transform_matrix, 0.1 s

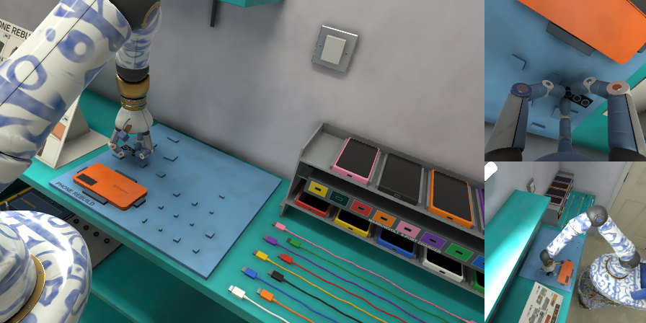R 509 132 840, 1 0 -100, 4 100 0, 14, tips 0 -9 132, 16 9 132, -16 9 132. Base. Camera -34 -390 1375, 76 30 -57, 47 -87 17
matrix: -0.999 0.044 0.011 0.509 0.044 0.999 0.000 0.132 -0.011 0.000 -1.000 0.840; gripper: 0.014; thumb: 0.000 -0.009 0.132; index: 0.016 0.009 0.132; middle: -0.016 0.009 0.132
base: 0.000 0.000 0.000

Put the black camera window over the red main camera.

matrix: -1.000 0.027 0.002 0.453 0.027 1.000 0.000 0.138 -0.002 0.000 -1.000 0.841; gripper: 0.011; thumb: 0.000 -0.008 0.131; index: 0.014 0.008 0.131; middle: -0.014 0.008 0.131
